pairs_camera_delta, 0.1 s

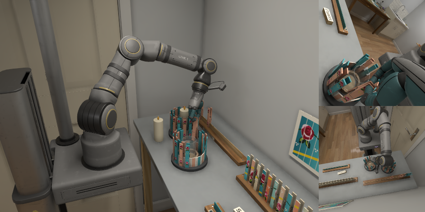R 141 57 997, 3 90 43, -59 36 -73, 0, tips 16 30 90, 15 47 91, 5 38 53. Base. Camera 634, -2 -90 -43

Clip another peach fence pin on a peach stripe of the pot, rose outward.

position x=+2 y=+3 z=+0 rotation rx=+0.0 ry=-0.1 rz=+0.0 grip=-1 thumb thumb_x=+2 thumb_y=+13 thumb_z=-8 index index_x=+3 index_y=-13 index_z=-8 middle middle_x=+0 middle_y=+0 middle_z=+0 | base forward=+0 left=+0 turn_left=+0.0
